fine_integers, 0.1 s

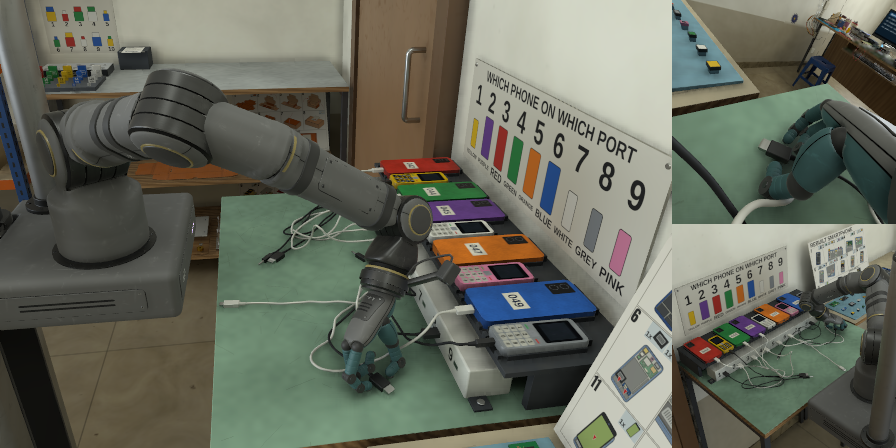R 434 -271 0, 19 -33 -93, -87 -50 0, 16, tips 14 18 91, 14 57 92, 5 37 62. Base. Camera 297 -776 502, 14 88 -46, 99 -15 1
43390,-27124,-12,25162,-14564,4882,1598,1405,1838,9091,1418,5709,9177,524,3683,6214,0,0,0

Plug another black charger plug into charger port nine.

43382,-27122,-241,25191,-14538,4928,1541,1405,2038,9091,1361,5748,9193,522,3685,6226,22,3,1
